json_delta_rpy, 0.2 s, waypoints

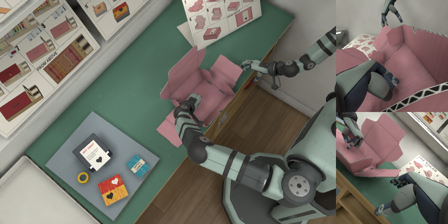R 438 -234 867, 33 19 -92, 93 7 35, 72, tips 13 -4 104, 18 79 107, 3 83 105, -10 83 102. L 549 14 813, 4 -19 -98, -17 97 -20, 0, tips 18 -37 68, 15 -35 103, 5 -36 62, -8 -34 55. Base. Camera 238 537 2119, 28 -29 -92, -78 -62 -4

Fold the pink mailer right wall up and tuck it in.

{"right": {"position": {"x": 2.2, "y": 32.1, "z": 0.7}, "rotation": {"roll": 4.4, "pitch": -1.5, "yaw": -6.6}, "grip": 0.89, "thumb": {"thumb_x": -0.2, "thumb_y": -0.6, "thumb_z": 0.0}, "index": {"index_x": 0.4, "index_y": 3.8, "index_z": -1.4}, "middle": {"middle_x": 0.0, "middle_y": -0.5, "middle_z": 0.0}, "ring": {"ring_x": 0.0, "ring_y": 0.1, "ring_z": 0.1}}, "left": {"position": {"x": -1.7, "y": 5.8, "z": -12.3}, "rotation": {"roll": 0.7, "pitch": 0.7, "yaw": 0.7}, "thumb": {"thumb_x": 0.1, "thumb_y": -0.5, "thumb_z": -0.2}, "index": {"index_x": -0.1, "index_y": 2.3, "index_z": -0.7}, "middle": {"middle_x": 0.0, "middle_y": 0.0, "middle_z": -0.1}, "ring": {"ring_x": 0.2, "ring_y": 0.1, "ring_z": 0.5}}, "base": {"forward": 0.2, "left": -0.1, "turn_left": 0.0}}
